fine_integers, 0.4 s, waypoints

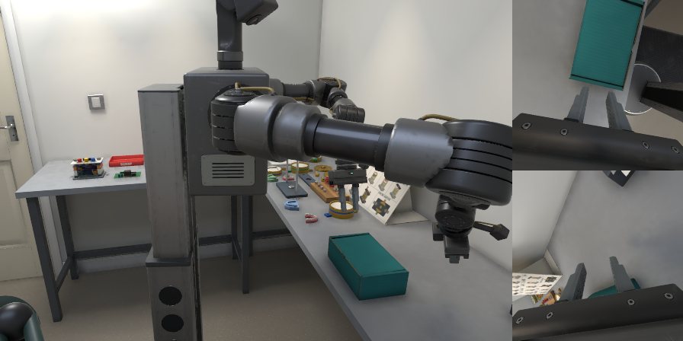R 607 -169 158, 39 46 -80, -25 -78 -58, 40. L 426 91 161, 5 -34 -94, -99 -15 0, 30. Base. Camera 75 -910 624, 5 95 -32, 100 -5 0
60749,-16886,15807,-24951,4867,-4204,3994,42640,9062,16113,21890,-18847,3925,3001,0,0,0

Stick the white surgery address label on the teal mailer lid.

65574,-23245,14128,-20393,9819,-7005,3994,42712,8739,16081,21939,-18858,3875,3001,-3,0,-3
